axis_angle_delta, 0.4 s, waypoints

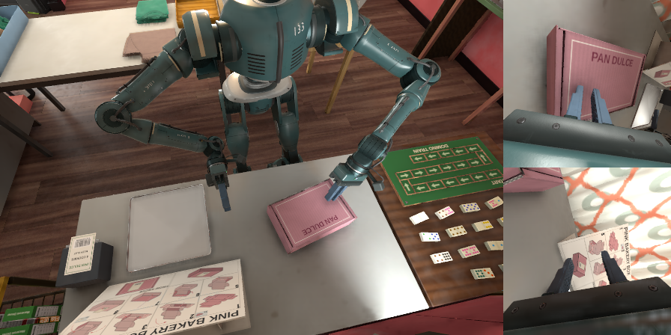R 456 -251 134, 99 0 -17, 17 0 99, 50. L 503 95 96, 28 -48 -83, 2 -86 50, 16. Base. Camera 729 -234 831, -48 12 -87, 26 97 -1

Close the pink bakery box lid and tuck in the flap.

right position: -2.0 -13.0 0.4; rotation: -0.11 -0.33 -0.94 1.0
left position: 0.0 0.0 3.6; rotation: 0.46 0.87 0.18 0.1; gripper: 1.6
base: 0.0 0.0 0.0
